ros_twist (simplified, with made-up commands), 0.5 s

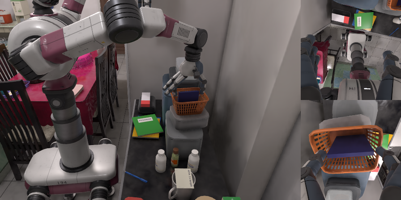R 620 -159 301, 0 0 -100, -100 -3 0, 99, tips 0 -59 145, 23 102 129, 0 57 147, -23 102 129. L 460 113 581, 0 0 -100, 0 -100 0, 126, tips 0 76 145, 23 -74 147, 0 -74 147, -23 -74 147. Camera 370 -927 734, 9 85 -52, 99 -11 0

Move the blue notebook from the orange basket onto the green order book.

right_twist: {linear: {x: 0.000, y: 0.000, z: -0.007}, angular: {x: 0.00, y: 0.00, z: 0.00}}
right_gripper: {position: 0.090}
right_thumb: {thumb_x: 0.000, thumb_y: 0.010, thumb_z: 0.000}
right_index: {index_x: 0.000, index_y: 0.000, index_z: 0.000}
right_middle: {middle_x: 0.000, middle_y: -0.009, middle_z: 0.000}
right_ring: {ring_x: 0.000, ring_y: 0.000, ring_z: 0.000}
left_twist: {linear: {x: 0.000, y: 0.000, z: 0.000}, angular: {x: 0.00, y: 0.00, z: 0.00}}
left_gripper: {position: 0.126}
left_thumb: {thumb_x: 0.000, thumb_y: 0.000, thumb_z: 0.000}
left_index: {index_x: 0.000, index_y: 0.000, index_z: 0.000}
left_middle: {middle_x: 0.000, middle_y: 0.000, middle_z: 0.000}
left_ring: {ring_x: 0.000, ring_y: 0.000, ring_z: 0.000}
